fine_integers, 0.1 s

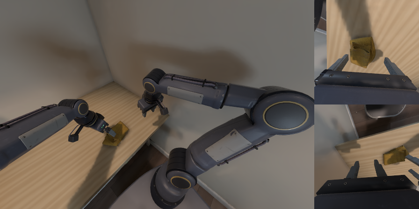R 337 -249 307, 26 0 -97, 0 100 0, 45. L 441 -29 229, 9 -18 -98, 89 46 0, 110. Base. Head -40 45. Camera 34 -53 723, 54 -45 -71, -64 -77 0
33684,-24924,30684,-49,28787,42,4499,44091,-2899,22881,15379,25313,-1596,10962,0,0,0,-6989,7871

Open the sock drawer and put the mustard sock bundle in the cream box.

33689,-24943,30668,-53,28791,41,4499,44278,-6538,22212,15356,25256,-1643,10962,5,-2,0,-6982,7873
